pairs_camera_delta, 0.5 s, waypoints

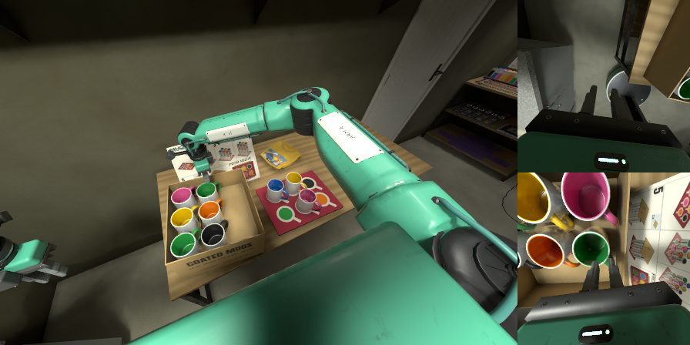R -217 20 715, 0 67 74, -43 -67 61, 17. L -506 250 424, 0 67 74, 92 -29 26, 26. Base. Head -22 48. Camera 794, 0 -67 -74

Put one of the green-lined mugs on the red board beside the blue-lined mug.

R: position x=-25 y=+1 z=-1 rotation rx=+0.5 ry=-3.6 rz=-3.5 grip=+1 | L: position x=+0 y=+0 z=+0 rotation rx=+0.1 ry=+0.3 rz=+0.5 | base forward=+0 left=+0 turn_left=+0.0 | head pan=+0.2 tilt=+0.0
